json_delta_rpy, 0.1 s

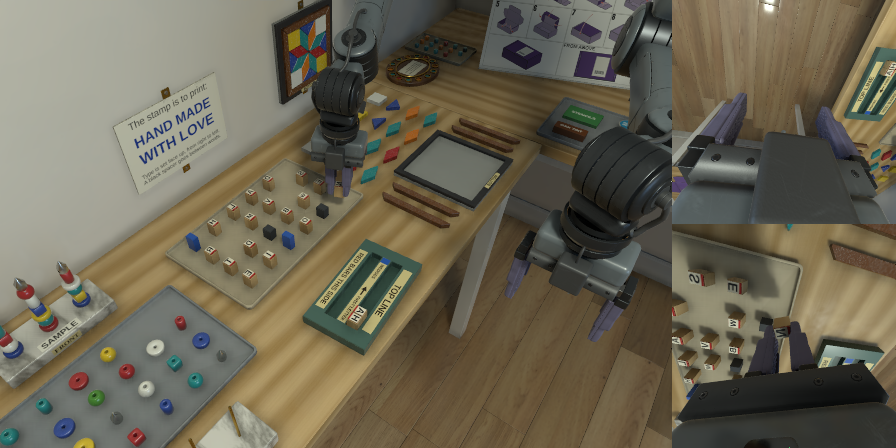R 189 -196 82, 0 -1 -100, -42 91 -1, 19. L 330 240 216, 0 0 -100, 0 -100 0, 94. Base. Camera 778 247 725, -56 -43 -71, -60 80 -1

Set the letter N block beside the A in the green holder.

{"right": {"position": {"x": 12.2, "y": 13.3, "z": 0.7}, "rotation": {"roll": 0.1, "pitch": 0.1, "yaw": 11.2}, "grip": 0.12}}
